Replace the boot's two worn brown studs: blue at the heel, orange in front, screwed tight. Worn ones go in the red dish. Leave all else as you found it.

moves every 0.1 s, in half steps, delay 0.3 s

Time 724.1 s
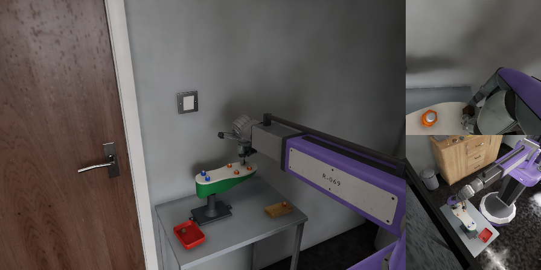C524 R541634489500600500532500595001t515533621i516562622m506536585r491531577l482532568e546582439

R502498501500414500500m501499496r500499496l501499496
R502498499499394502500t502515495i502487497m500499496r500499496l501499496
R504498501501388502500m500499496r500499496l501500497
R504498501501386502500m500499496r500499496l500500498
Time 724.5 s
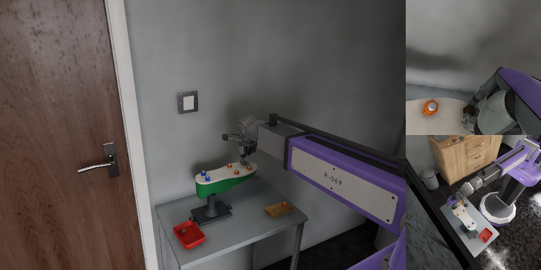C524 R541634488501600499497501600000t514535621i516563622m507533580r492529572l484530563e555582438

R502498501499386502500m500499496r500499496l500500498
R502498501499386502500m500499496r500499496
R501498502499386504500
R502498501499388504500m500500497r500500497l500501499
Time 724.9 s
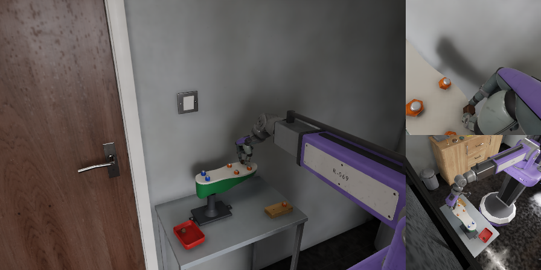C524 R541634488502600500428501570000t515535621i516563622m507532575r492528568l484530559e569582447

R502498501498388501500
R500498500498386501500
R500498500498388501500m500501498r500501498
R500496500498418501500
